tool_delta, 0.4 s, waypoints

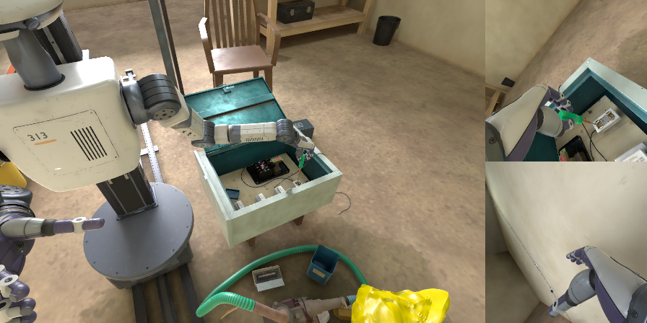R -218 279 127, 100 -1 -7, -7 -41 -91, 96, tips 15 -12 123, 21 106 124, 4 106 125, -13 107 122, -28 104 102. L 251 797 795, 0 99 10, -95 4 -32, 11, tips 16 -34 124, 24 -59 125, 7 -62 125, -10 -41 61, -21 -40 55. Base. Camera 1200, -2 71 70, 100 2 0

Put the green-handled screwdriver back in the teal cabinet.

R500500500 L501491499491498444489t500496499i500501500m500503499r500500500l500500501 B500500500
